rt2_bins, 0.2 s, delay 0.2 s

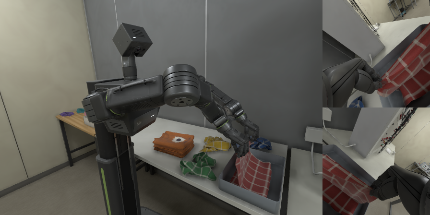R 524 83 183, 8 6 -99, 99 -15 7, 0, tips 12 30 105, 18 42 105, 6 43 106, -11 38 102, -23 40 92. L 573 322 136, 7 -1 -100, -98 20 -7, 0, tips 11 -32 104, 18 -40 105, 3 -41 107, -11 -38 102, -24 -40 92. Base. Camera 527 -567 547, -47 84 -25, 88 47 -6

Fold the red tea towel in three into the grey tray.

0 121 129 119 128 128 128 254 128 128 128 128 128 128 128 128 128 128 128 128 128 128 128 121 129 119 128 128 128 255 128 128 128 128 128 128 128 128 128 128 128 128 128 128 128 128 128 128
